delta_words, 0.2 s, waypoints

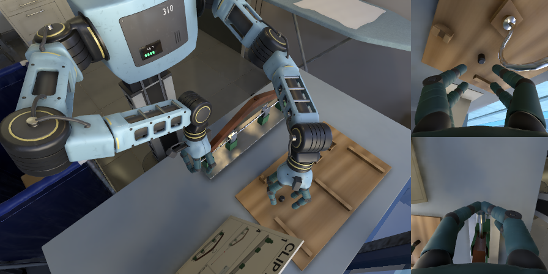R -52 607 305, -4 98 -21, -64 14 75, 0, tips 19 -2 131, 19 8 131, -19 36 131, -19 -37 131. L 202 621 205, -8 95 -31, 98 1 -22, 42, tips 19 29 131, 19 -29 131, -19 -29 131, -19 28 131. Base. Camera 682, -3 83 56, 100 4 0

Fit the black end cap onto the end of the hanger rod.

R right 0 tipaway 0t500511494i500483492m500500500r500500500 L right 2 down 1 tipaway 0i500499500m500500500r500500500
